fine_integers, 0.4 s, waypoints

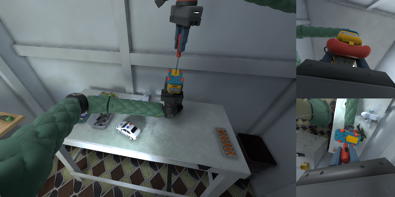R 629 -25 554, 0 0 -100, 87 49 0, 22. L 651 -27 397, -1 0 100, -1 100 0, 57. Base. Head 9 39. Camera 149 13 690, 76 13 -64, 16 -99 0
62905,-2545,55436,15920,27069,-19,2159,65106,-2740,39730,33,-65,51,5731,0,0,0,1645,6808

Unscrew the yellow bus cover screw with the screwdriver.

62830,-2643,54900,15773,27087,66,0,65068,-2753,39786,26,-61,50,4742,-1,1,2,1649,6802
